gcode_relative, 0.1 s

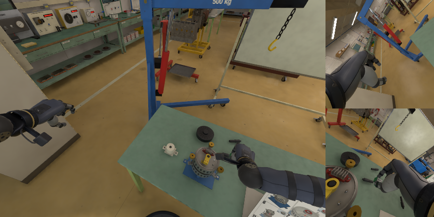R 398 -358 987, 25 -11 -96, 81 -52 27, 3, tips 15 34 124, 16 58 125, 7 45 63, -10 43 56, -22 42 51. L 479 369 1202, 38 13 -92, -88 36 -31, 26, tips 15 -18 124, 15 -75 125, 6 -44 74, -10 -40 66, -21 -39 60. Base. Camera 130 -3 1603, 70 -2 -72, -3 -100 0

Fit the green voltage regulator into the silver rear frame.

T1 G91 G1 X-4.5 Y21.5 Z8.5 A1.5 B3.0 C0.5 S0.0
T2 G91 G1 X0.0 Y0.0 Z0.0 A0.0 B0.0 C0.0 S26.0
